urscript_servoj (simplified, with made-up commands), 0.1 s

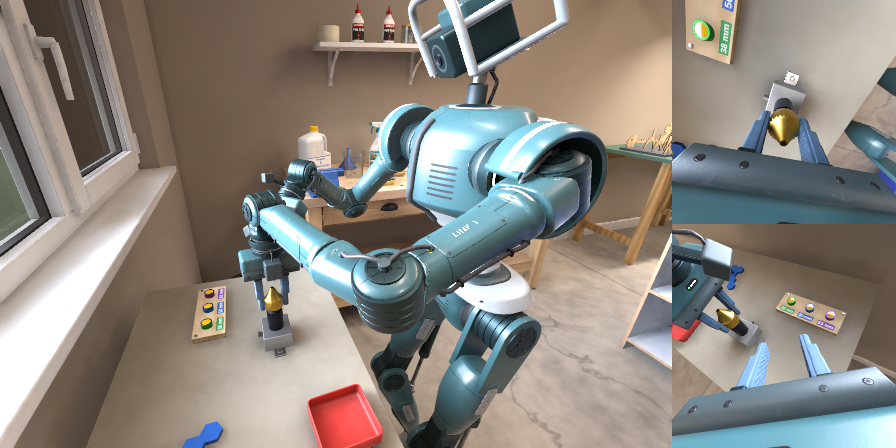R joints 18 35 -16 128 -132 80 2, 460 -150 161, 56 47 -69, 64 -77 0, 44. L joints 71 14 -77 85 -109 97 164, 470 14 101, 0 1 -100, -99 -10 0, 38. Torso joints 461. Base. Camera 501 592 526, -26 -88 -41, -96 29 -1
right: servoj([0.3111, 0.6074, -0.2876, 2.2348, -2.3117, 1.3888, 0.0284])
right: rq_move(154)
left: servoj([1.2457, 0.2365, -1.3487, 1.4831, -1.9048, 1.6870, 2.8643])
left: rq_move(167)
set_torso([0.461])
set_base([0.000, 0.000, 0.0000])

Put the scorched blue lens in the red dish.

left: servoj([1.2692, 0.2439, -1.3241, 1.5038, -1.8864, 1.7218, 2.9319])
left: rq_move(255)
